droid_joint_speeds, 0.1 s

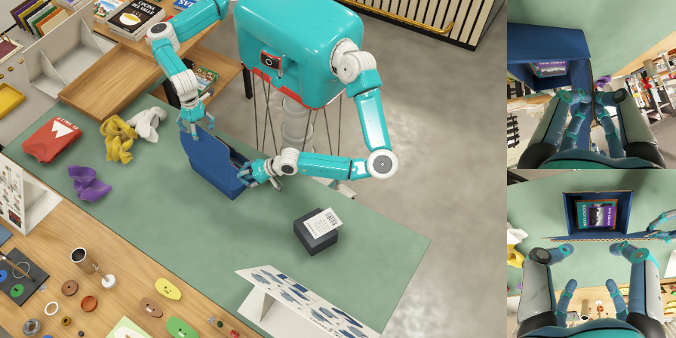R joints 85 25 -62 83 86 -100 27, 463 -35 316, 0 -1 -100, 69 72 -1, 70, tips 0 -42 123, 42 0 123, 0 42 123, -42 0 123. L joints 28 55 -50 118 49 -34 -56, 439 138 160, 47 -66 -58, 58 73 -36, 4, tips 0 9 120, 8 0 119, 0 -8 121, -8 0 120. Torso joints 544. Base. Camera 951 882 1501, -35 -45 -82, -71 70 -8

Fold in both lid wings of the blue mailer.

[-0.07, -0.40, -0.16, -0.53, -0.21, 0.25, -0.22, 0.44, 0.000, 0.000, 0.000, 0.000, 0.000, 0.000, 0.000, 0.000, 0.000, 0.000, 0.000, 0.000, -0.01, -0.03, 0.01, 0.03, -0.05, -0.05, 0.04, 1.00, 0.000, 0.000, 0.000, 0.000, 0.000, 0.000, 0.000, 0.000, 0.000, 0.000, 0.000, 0.000, 0.000, 0.000, 0.000, 0.00]
